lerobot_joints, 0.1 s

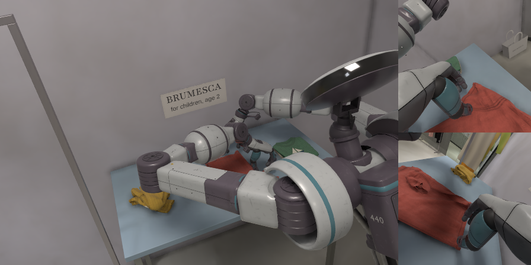R joints 102 28 -78 73 101 -62 -47, 832 -13 68, 0 0 -100, 11 99 0, 45, tips 21 26 153, 30 91 154, 6 91 154. L joints 112 36 -98 108 100 -48 -31, 608 -48 68, -1 1 -100, 9 100 1, 46, tips 21 -25 153, 30 -91 154, 6 -91 154. Torso joints 421. Base. Camera -385 609 1030, 80 -30 -53, -42 -90 -13
{"right_j1.pos": 102.1, "right_j2.pos": 28.5, "right_j3.pos": -78.3, "right_j4.pos": 73.4, "right_j5.pos": 101.0, "right_j6.pos": -62.1, "right_j7.pos": -46.7, "right_grip.pos": 37, "right_thumb_x.pos": 21.4, "right_thumb_y.pos": 25.6, "right_thumb_z.pos": 153.1, "right_index_x.pos": 30.0, "right_index_y.pos": 90.6, "right_index_z.pos": 154.5, "right_middle_x.pos": 5.8, "right_middle_y.pos": 90.7, "right_middle_z.pos": 154.1, "left_j1.pos": 112.2, "left_j2.pos": 36.3, "left_j3.pos": -98.2, "left_j4.pos": 107.9, "left_j5.pos": 99.8, "left_j6.pos": -47.8, "left_j7.pos": -30.9, "left_grip.pos": 39, "left_thumb_x.pos": 21.3, "left_thumb_y.pos": -24.6, "left_thumb_z.pos": 153.1, "left_index_x.pos": 29.8, "left_index_y.pos": -91.3, "left_index_z.pos": 154.5, "left_middle_x.pos": 5.9, "left_middle_y.pos": -91.2, "left_middle_z.pos": 154.4, "t1.pos": 420.9, "forward.pos": 0.0, "left.pos": 0.0, "turn_left.pos": 0.0}

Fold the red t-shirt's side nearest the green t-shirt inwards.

{"right_j1.pos": 100.7, "right_j2.pos": 29.7, "right_j3.pos": -78.0, "right_j4.pos": 73.6, "right_j5.pos": 101.0, "right_j6.pos": -62.0, "right_j7.pos": -48.2, "right_grip.pos": 37, "right_thumb_x.pos": 21.6, "right_thumb_y.pos": 25.6, "right_thumb_z.pos": 153.1, "right_index_x.pos": 30.0, "right_index_y.pos": 90.6, "right_index_z.pos": 154.4, "right_middle_x.pos": 5.8, "right_middle_y.pos": 90.7, "right_middle_z.pos": 154.0, "left_j1.pos": 111.2, "left_j2.pos": 34.1, "left_j3.pos": -99.0, "left_j4.pos": 106.8, "left_j5.pos": 97.9, "left_j6.pos": -46.1, "left_j7.pos": -29.6, "left_grip.pos": 39, "left_thumb_x.pos": 21.5, "left_thumb_y.pos": -24.4, "left_thumb_z.pos": 153.1, "left_index_x.pos": 29.8, "left_index_y.pos": -91.4, "left_index_z.pos": 154.4, "left_middle_x.pos": 6.0, "left_middle_y.pos": -91.3, "left_middle_z.pos": 154.3, "t1.pos": 421.5, "forward.pos": -0.1, "left.pos": -0.1, "turn_left.pos": 0.0}
